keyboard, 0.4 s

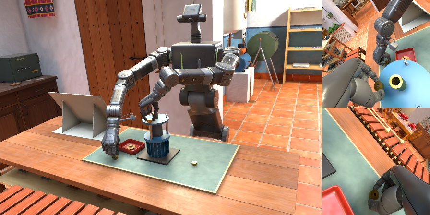R -275 649 1165, 0 100 0, -14 0 -99, 12, tips 15 26 125, 15 64 126, 7 43 74, -10 40 66, -21 39 60. L -86 450 1132, 0 100 0, 99 0 -13, 9, tips 17 -30 124, 16 -64 125, 6 -45 62, -11 -43 56, -22 -42 51. Base. Camera 1519, -2 33 94, 100 7 0

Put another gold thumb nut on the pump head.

R> x12 thumb 1 7 -3 index 2 -14 -4 middle 0 0 -3 ring 0 0 -3 little 1 0 -3 L> r1 q11 z3 thumb -1 12 2 index -2 -12 3 ring 0 1 0
